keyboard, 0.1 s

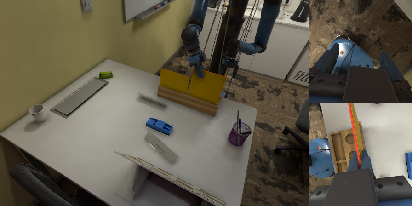R 273 574 844, 41 88 -22, -47 1 -88, 9. L 546 765 1114, 1 97 -26, -100 0 -4, 94. Base. Camera 1144, 2 68 73, 100 -3 0

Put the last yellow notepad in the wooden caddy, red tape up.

R> f3 x9
